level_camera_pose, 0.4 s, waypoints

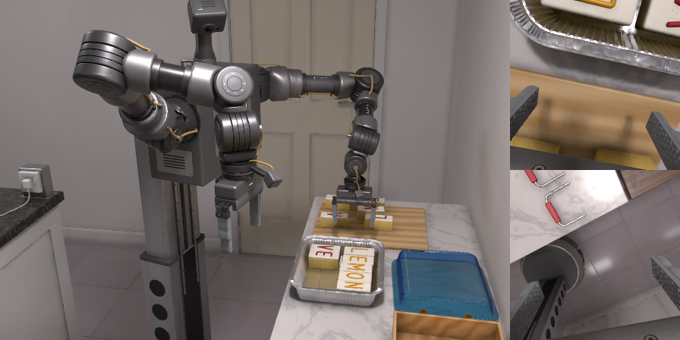R -43 513 1016, 0 100 0, -45 0 -89, 110. L 298 837 1709, 0 100 0, -97 0 24, 110. Base. Camera 932, -1 35 94, 100 3 0
R489628504500600500455500411110 L574709677500600500403500524110 B500500500

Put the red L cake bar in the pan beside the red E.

L602712706499600500403499526110
